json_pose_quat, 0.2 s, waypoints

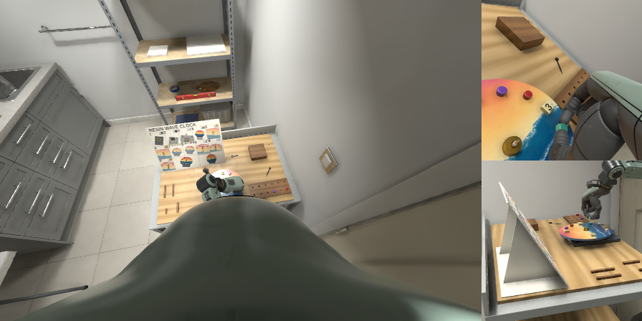R 460 21 85, 1 -1 -100, 34 -94 2, 2, tips 22 40 128, 25 69 131, 8 54 76, -13 51 67. Base. Camera 99 -3 968, 53 -2 -85, -4 -100 0
{"arm": {"position": [0.460, 0.021, 0.085], "rotation": [0.007, 0.985, 0.175, 0.004], "gripper": 0.002, "thumb": [0.022, 0.040, 0.128], "index": [0.025, 0.069, 0.131], "middle": [0.008, 0.054, 0.076], "ring": [-0.013, 0.051, 0.067]}, "base": [0.000, 0.000, 0.000]}

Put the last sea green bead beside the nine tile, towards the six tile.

{"arm": {"position": [0.450, 0.074, 0.084], "rotation": [0.001, 0.985, 0.175, 0.001], "gripper": 0.000, "thumb": [0.023, 0.048, 0.125], "index": [0.026, 0.061, 0.127], "middle": [0.008, 0.053, 0.076]}}
